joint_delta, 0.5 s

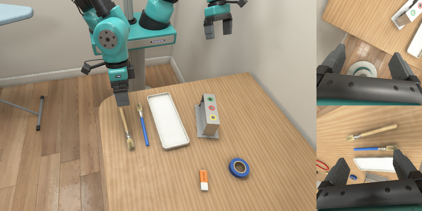R joints -11 35 120 -66 24 -13, 627 -160 923, 31 1 -95, -94 15 -30, 94. L joints 3 11 129 101 -19 80, 465 277 989, 54 7 -84, 26 -96 9, 94. Camera 1055 -198 1390, -58 23 -78, 31 95 5

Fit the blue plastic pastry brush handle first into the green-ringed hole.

R492531499431499807500
